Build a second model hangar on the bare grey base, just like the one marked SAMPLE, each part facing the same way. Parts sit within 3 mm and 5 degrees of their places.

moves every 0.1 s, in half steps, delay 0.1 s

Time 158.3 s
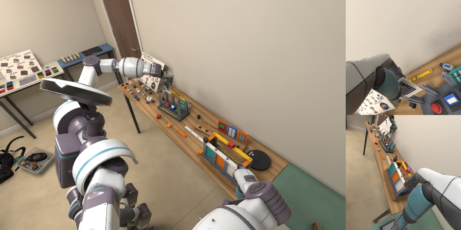C543 R551679327500600500512500599119t521486652i530630654m506630654e462609236 L472710570486597518437505423002t521454654i530433655m506430654e348638543

L500510500
L498516501
L500512500
hold
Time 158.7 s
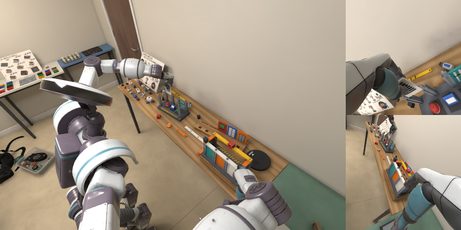C543 R551679327500600500512500599119t521486652i530630654m506630654e462609236 L472712570486597518437505423002t521454654i530433655m506430654e348639543

hold
hold
L498520501e498502501
L498540501e503508501
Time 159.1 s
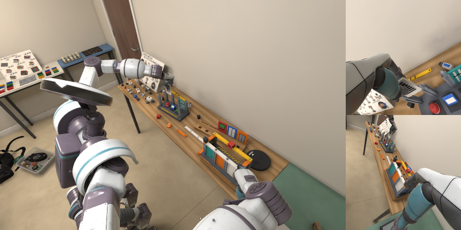C543 R551679327500600500512500599119t521486652i530630654m506630654e462609236 L472713570486597518437505423002t521454654i530433655m506430654e348640543

L498554501499500498500e505516502
L500554500e505516502
L498556501
L498550501
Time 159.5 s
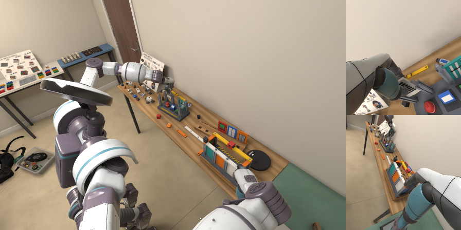C543 R551679327500600500512500599119t521486652i530630654m506630654e462609236 L472724570487598518437505423002t521454654i530433655m506430654e349642543

L496554502499500498500
L498552501
L498544501e507512501
L500532500
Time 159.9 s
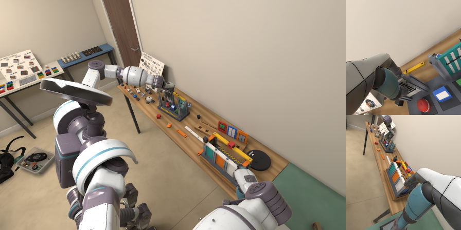C543 R551679327500600500512500599119t521486652i530630654m506630654e462609236 L472736571487598517437506423002t521454654i530433655m506430654e351647544

L500516500
hold
L500504500
hold
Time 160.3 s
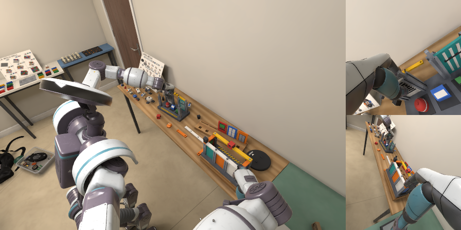C543 R551679327500600500512500599119t521486652i530630654m506630654e462609236 L472738571488598518437506423002t521454653i530434655m506430654e351648544

L500504500t503491498i500506498
Lt501497499i500502499m500501500
Lt500501500i500499500m500499500
hold
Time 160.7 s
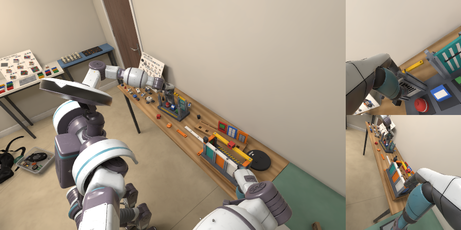C543 R551679327500600500512500599119t521486652i530630654m506630654e462609236 L472738571488598518437506423004t521455654i530433655m506430654e351648544

Lt500501500i500499500m500499500
Li500499500m500499500
Lt500503500i500497500m500497500
Lt501506500i500492500m500493500
